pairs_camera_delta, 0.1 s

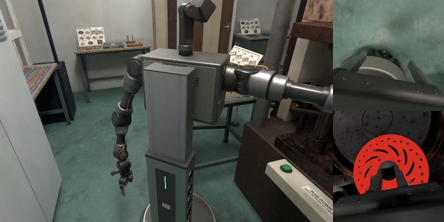R 981 156 920, 49 66 58, 37 44 -82, 30. L -273 531 1458, 2 88 48, 27 -47 84, 110. Base. Camera 1549, -2 -88 -48

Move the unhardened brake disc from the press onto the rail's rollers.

R: position x=+0 y=-13 z=-3 rotation rx=-0.2 ry=-0.2 rz=+0.0 grip=+14 | L: position x=+0 y=+0 z=+0 | base forward=+0 left=+0 turn_left=+0.1
